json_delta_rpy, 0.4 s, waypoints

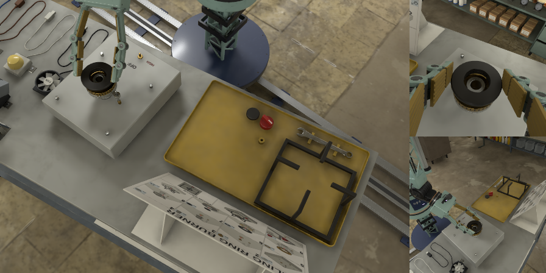R 733 115 970, 69 39 -61, 49 -87 -1, 88. Camera 1026 701 1833, -34 -26 -90, -64 77 2

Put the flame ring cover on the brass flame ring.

{"arm": {"position": {"x": -1.2, "y": 0.8, "z": -7.8}, "grip": 0.45}}
